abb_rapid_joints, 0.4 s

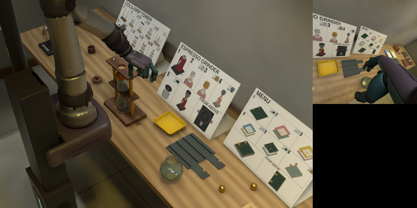R joints -34 -2 -6 136 -52 46 109, 367 48 381, 1 1 -100, 73 -68 0, 65, tips 15 7 124, 23 87 125, 6 87 125, -10 41 66, -21 40 60. Torso joints 824. Base. Camera -359 -1049 1377, 44 61 -65, 81 -59 0
MoveAbsJ [-33.7,-2.4,-5.8,135.9,-52.5,45.9,108.8], vmax, fine, tool0;
g_MoveTo 64.7;
Set_thumb [15.0,6.9,124.4];
Set_index [23.4,86.6,125.5];
Set_middle [6.1,86.6,125.4];
Set_ring [-9.8,40.6,66.3];
Set_little [-21.1,39.5,59.7];
Set_torso [824.1];
Set_base [0.0,0.0,0.0];

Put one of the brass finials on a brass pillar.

MoveAbsJ [-20.3,2.4,-17.8,134.9,-57.9,35.5,104.1], vmax, fine, tool0;
g_MoveTo 64.6;
Set_thumb [14.9,6.9,124.5];
Set_index [23.4,86.5,125.5];
Set_middle [6.0,87.4,125.4];
Set_little [-20.8,39.5,59.9];
Set_base [0.1,0.1,0.0];
